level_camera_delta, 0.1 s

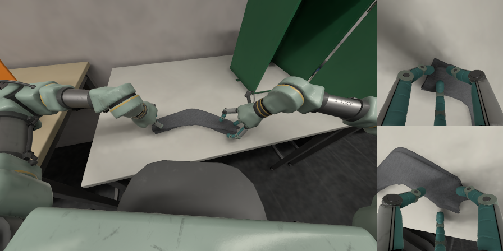R 173 427 329, -40 88 25, 75 47 -46, 68, tips 0 -41 147, 38 22 146, -36 21 147. L -152 421 354, 6 88 47, 11 -47 87, 30, tips 0 23 146, 20 -11 147, -20 -12 146. Base. Head 3 52. Camera 1276, 0 79 61, 100 0 0

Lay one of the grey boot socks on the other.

R500488500500500501501t500500500i499501500m500500500 L500473513501504499501t500500500i500499499m500500500 B500500500
